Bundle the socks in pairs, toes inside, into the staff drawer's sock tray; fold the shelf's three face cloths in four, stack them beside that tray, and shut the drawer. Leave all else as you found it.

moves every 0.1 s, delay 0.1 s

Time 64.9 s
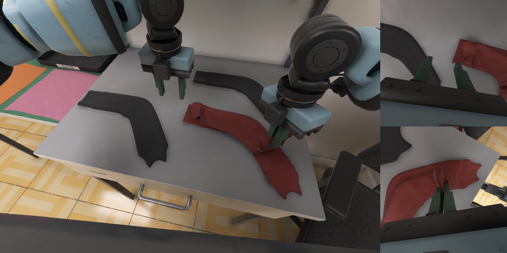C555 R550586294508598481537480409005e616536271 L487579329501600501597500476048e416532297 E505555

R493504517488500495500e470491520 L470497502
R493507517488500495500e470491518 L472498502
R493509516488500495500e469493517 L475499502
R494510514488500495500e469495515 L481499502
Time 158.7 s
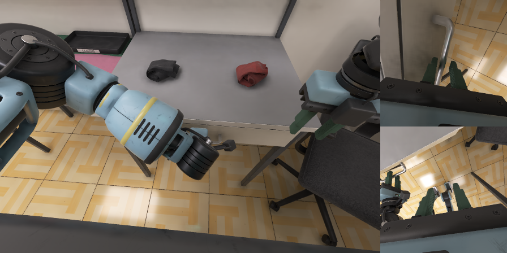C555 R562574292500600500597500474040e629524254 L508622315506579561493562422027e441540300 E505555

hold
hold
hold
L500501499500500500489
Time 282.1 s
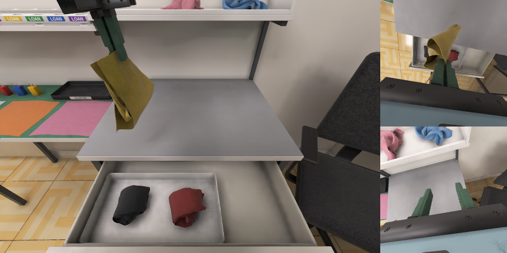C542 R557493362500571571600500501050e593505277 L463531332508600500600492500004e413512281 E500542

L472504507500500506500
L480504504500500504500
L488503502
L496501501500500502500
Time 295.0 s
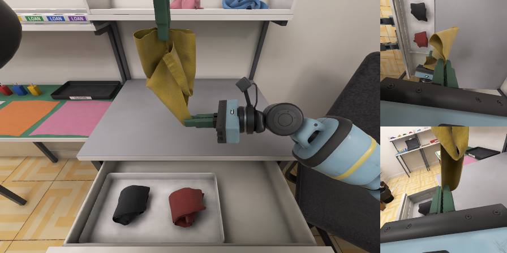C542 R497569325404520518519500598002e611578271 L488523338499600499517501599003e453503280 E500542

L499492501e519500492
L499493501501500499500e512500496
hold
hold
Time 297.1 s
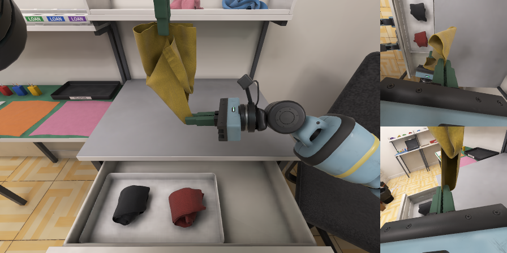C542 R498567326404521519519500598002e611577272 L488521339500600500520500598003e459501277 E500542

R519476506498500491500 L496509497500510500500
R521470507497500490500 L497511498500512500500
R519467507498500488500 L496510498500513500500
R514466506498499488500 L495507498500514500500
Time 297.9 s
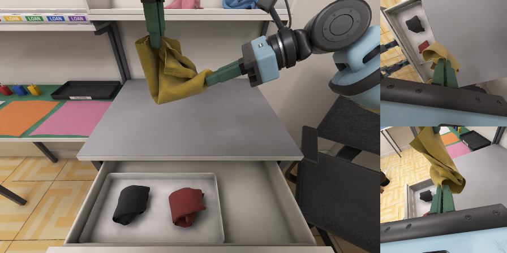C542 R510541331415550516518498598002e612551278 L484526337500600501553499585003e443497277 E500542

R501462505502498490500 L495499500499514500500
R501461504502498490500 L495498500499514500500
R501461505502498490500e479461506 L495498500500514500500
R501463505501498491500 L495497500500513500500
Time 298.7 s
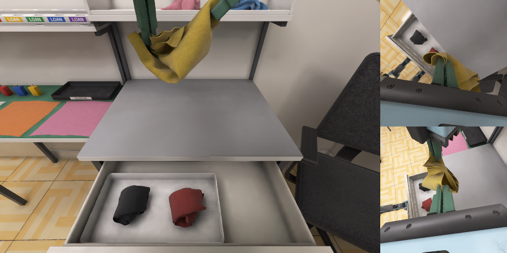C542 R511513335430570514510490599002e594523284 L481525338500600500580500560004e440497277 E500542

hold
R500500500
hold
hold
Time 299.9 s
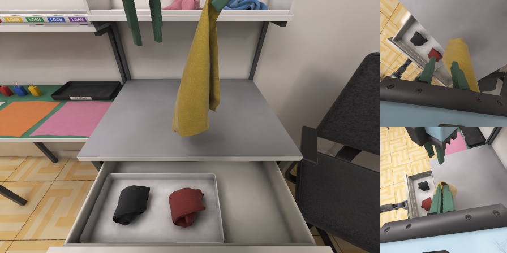C542 R511511335430570514510490599002e592520284 L479524338502600501582498557034e439497277 E500542

R497493501 L481500497502508492500e464498493
R498492502 L478500496503510490500
R498492502 L477501496503511489500
R497491502 L477501496503511489500e456514496
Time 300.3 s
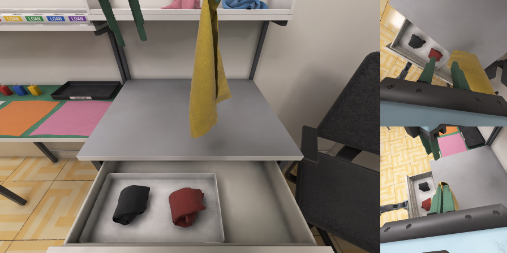C542 R510507336430570514510490599002e589518284 L471524336515599504588485545034e424496275 E500542

R497492502 L478502496502511489500e461518498
R498493502 L480502496502511489500e465520498
R499494502 L482501496503511489500e469521498
R498494502 L485501496503511489500
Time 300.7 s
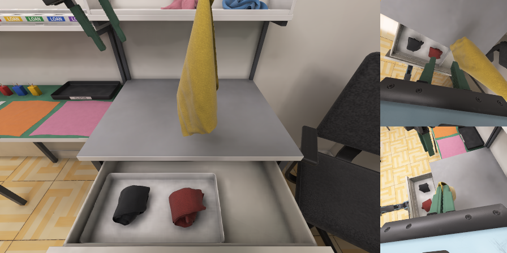C542 R509504337430570514510490599002e587515284 L462525334532595504590469529034e407503274 E500542

R498495501 L488502496503511489500
R499497501 L492502496503511489500
R499498501 L495502497503511489500
L498502498507510492500
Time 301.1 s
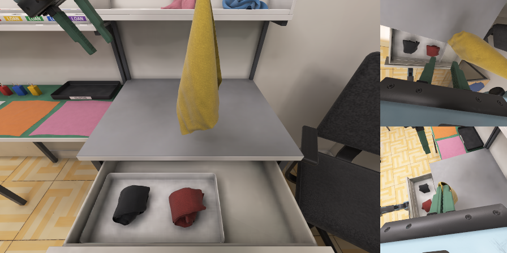C542 R508502337430570514510490599002e585514284 L457525333547588502587453512034e396510272 E500542

L500503500511509494500
L500503499513508495500
R499500500 L500504499513507495500
L500505499513507495500
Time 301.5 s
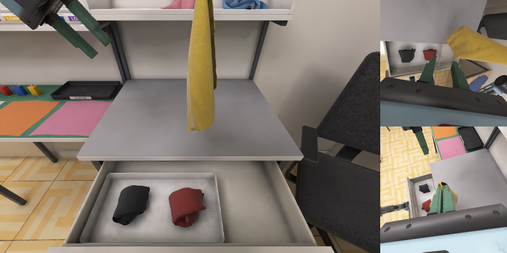C542 R508502337430570515510490599002e584513284 L457526332556583509583445492034e389515270 E500542

L500505499513508496500
R500500501 L500505499513508496500e485509490
L501505499513508495500
R499500500 L500506498513508495500
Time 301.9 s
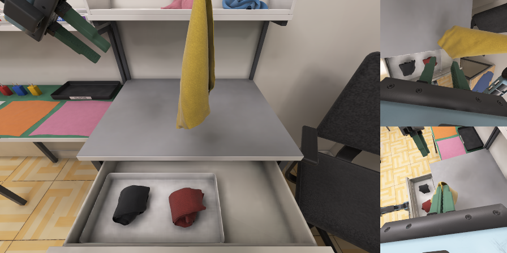C542 R508502338430570514510490599002e584513284 L457529332562576518578443472034e383520266 E500542

L500507498513508495500
R499500500 L501507498513507495500
L501507498513507495500
L501507497513508495500
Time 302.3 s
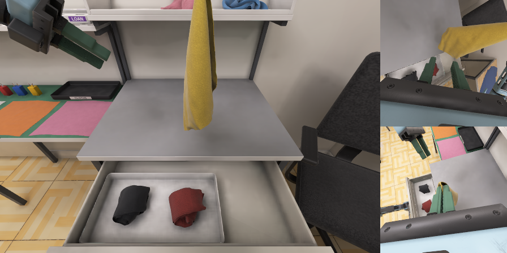C542 R507502338430570514510490599002e583513284 L457532331570567525569446452034e377527262 E500542

L501508497513508495500
R499500500 L501509497513508495500
L501509496513508495500
L501509496513508495500
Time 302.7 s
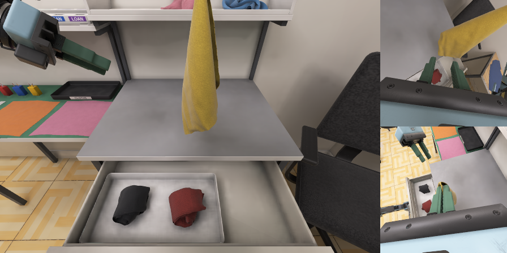C542 R507502337430570514510490599002e583513284 L458535330577557529559453435034e372534258 E500542

R500500501 L501510496513507496500
L501510496513507496500e492512490
L501510496513508495500e492512489
L501510495513508495500
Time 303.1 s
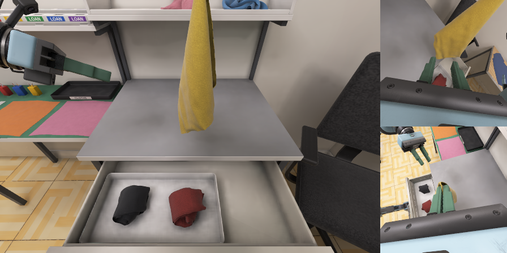C542 R507502338430570514510490599002e583513284 L458539328584546530548464420034e368540254 E500542

L501511495513508495500
R500500500 L502512495513508495500
L502512495513508495500
L502512494513508495500
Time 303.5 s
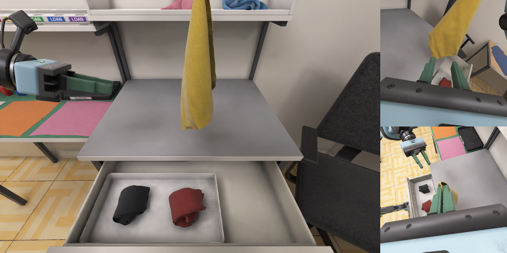C542 R507502338430570514510490599002e583514284 L459545326590534527536478409034e366547251 E500542

R499500500 L501512494513508495500
L501512494512507496500
L501511495511506496500
L501508496509505497500
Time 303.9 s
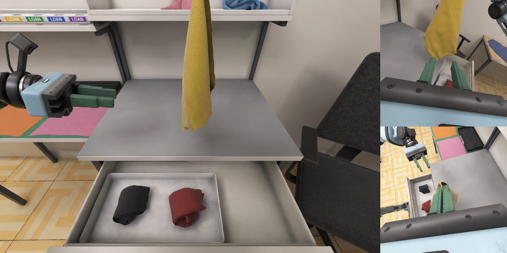C542 R507502338430570514510490599002e583513285 L459550324595523523525493403034e365554249 E500542

L501506497506504498500
L500504498
L500502499501501499500
hold
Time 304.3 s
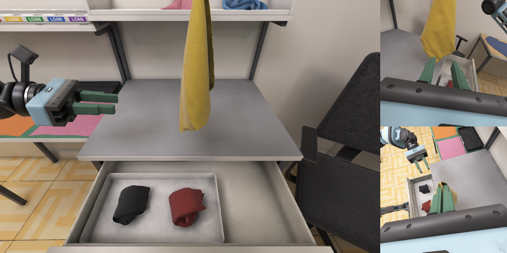C542 R507502338430570514510490599002e583513285 L459552322596519520520500402034e365557248 E500542

hold
hold
hold
hold
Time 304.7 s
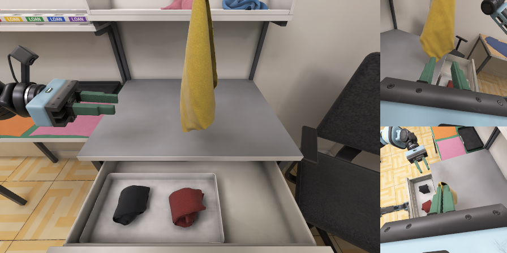C542 R507502338430570514510490599002e583513285 L459552322596519520520500402034e365558248 E500542

hold
hold
hold
hold
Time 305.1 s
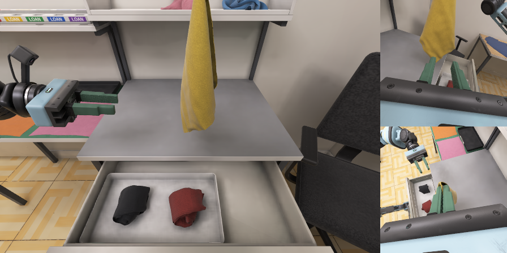C542 R507502338430570514510490599002e583513285 L459552322596519520520500402034e365557248 E500542

hold
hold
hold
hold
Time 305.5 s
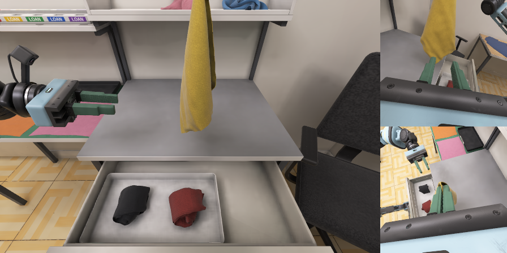C542 R507502338430570514510490599002e583513285 L459552322596519519520500402034e365557248 E500542

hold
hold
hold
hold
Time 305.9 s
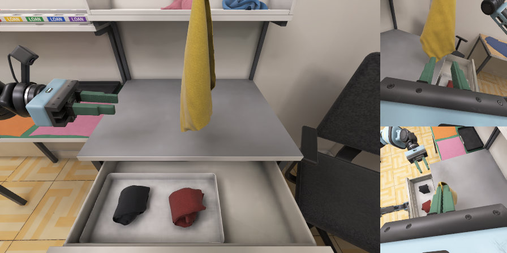C542 R507502338430570514510490599002e583513285 L459552322596519520520500402034e365557248 E500542

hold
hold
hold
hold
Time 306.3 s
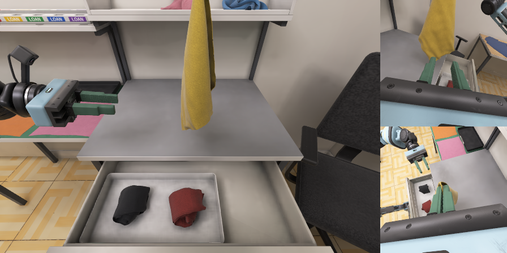C542 R507502338430570514510490599002e583513285 L459552322596519520520500402034e365557248 E500542

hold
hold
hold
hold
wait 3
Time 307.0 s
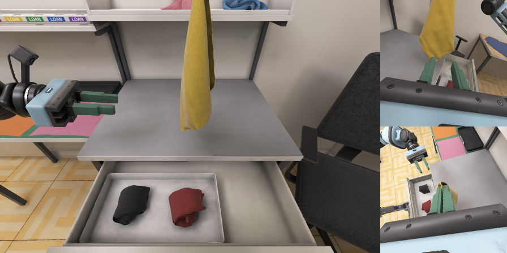C542 R507502338430570514510490599002e583513285 L459552322596519520520500402034e365557248 E500542

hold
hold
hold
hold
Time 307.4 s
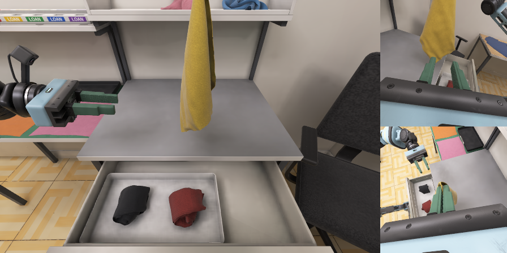C542 R507502338430570514510490599002e583513285 L459552322596519520520500402034e365557248 E500542

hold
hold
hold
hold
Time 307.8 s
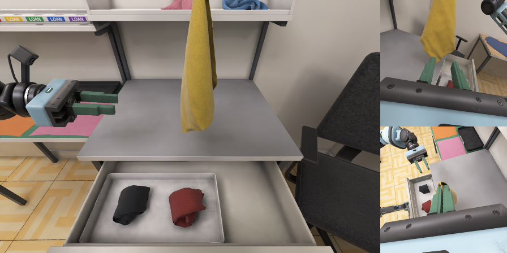C542 R507502338430570514510490599002e583513285 L459552322596519520520500402034e365557248 E500542

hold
R501500499499502500500
R501500498497505499500
R502500498495509498500
R501500497493511497500e501491495
R502500497492513496500
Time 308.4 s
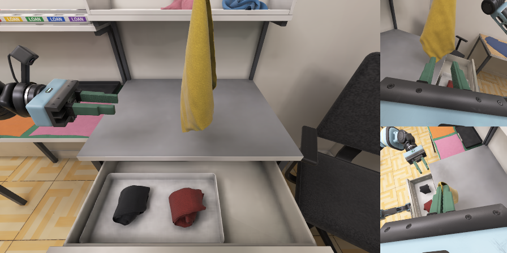C542 R507502337433572517517494598002e584513284 L459552322596519519520500402034e365557248 E500542

R502501496491514496500
R502501496491514496500
R503501496491515496500
R503501496491515496500
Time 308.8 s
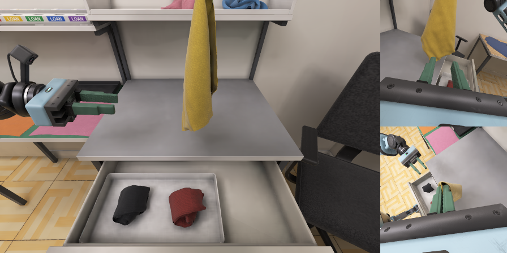C542 R508502336441578520537504593002e583508282 L459552322596519519520500402034e365557248 E500542

R503501495491514496500
R503500496491514497500
R502501496491515497500
R502501496491515496500
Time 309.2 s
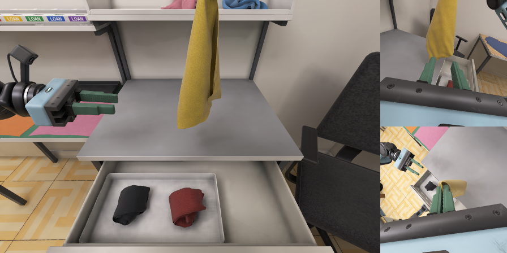C542 R510503334450584521556513582002e581505281 L459552322596519519520500402034e365557248 E500542

R502501495491515496500
R503500495492515496500e493490495
R503500496493515497500e495490494
R502501496493516499500 Le499497499
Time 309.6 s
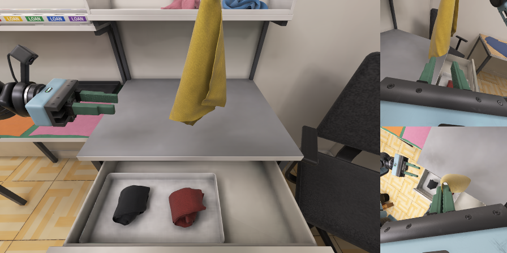C542 R510503332460589520574519565002e578501279 L459552322596519519520500402034e365557248 E500542

R502501496495517500500
R502500496496517500500
R503500496496517500500
R502500496495517500500
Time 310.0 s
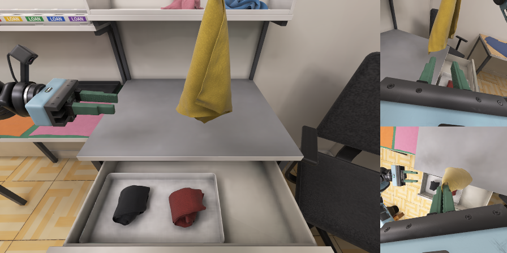C542 R511503330466591522588522543002e578499277 L459552322596519519520500402034e365557248 E500542

R502501496495517500500
R502501496496516500500
R503501495496516500500
R503501495496517501500
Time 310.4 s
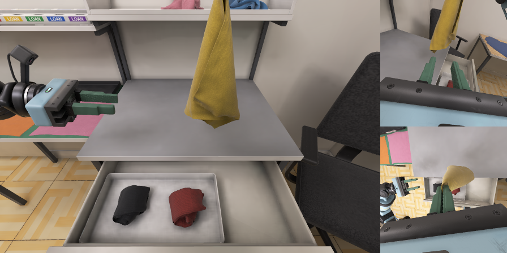C542 R512504329472593524595524518002e578497276 L459552322596519519520500402034e365557248 E500542

R502501496496517501500
R502500497496517500500e497493495
R502500497495517500500
R501500496496517500500
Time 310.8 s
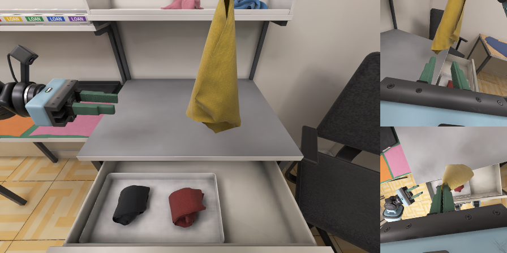C542 R514504327477594525596525492002e578495275 L459552322596519519520500402034e365557248 E500542

R502501497496517500500
R502501498496517500500
R501501499496517500500
R501500499496517501500
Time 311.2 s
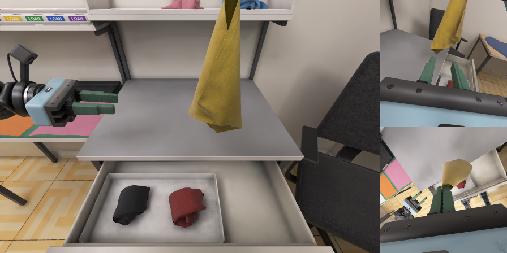C542 R514504326484596524591524466002e576494274 L459552322596519519520500402034e365557248 E500542

R500500499496517503500
R500500499497517504500e500496497
R500500500498517504500
R501499500498517504500
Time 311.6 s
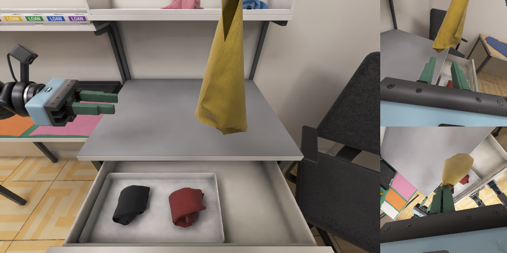C542 R514504325486597522578524443002e574492273 L459552322596519519520500402034e365557248 E500542

R500500500497517504500
R500500500497517504500
R500500500498517503500
R500500500498517504500
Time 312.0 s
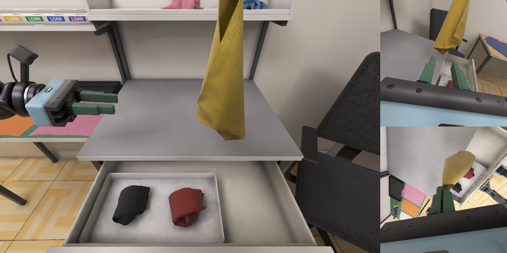C542 R515504325487597522559526424002e574492273 L459552322596519520520500402034e365557248 E500542

R500500500498516504500
R500500500498515504500e501497497
R500500500498514503500
R500500500498511503500
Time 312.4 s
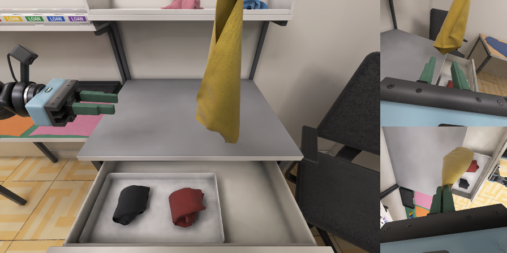C542 R515504325487597523538526411002e574491272 L459552322596519519520500402034e365557248 E500542

R500500500499508502500
R500500500499505501500
hold
R500500500500500500500
